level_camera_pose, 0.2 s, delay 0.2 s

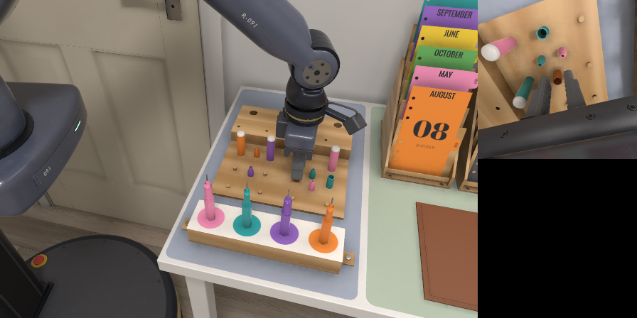R 104 503 509, 0 100 0, -26 0 -97, 22. Base. Camera 537, -1 69 73, 100 2 0
R526626377500600500474500403022 B500500500

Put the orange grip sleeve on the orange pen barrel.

R526630377
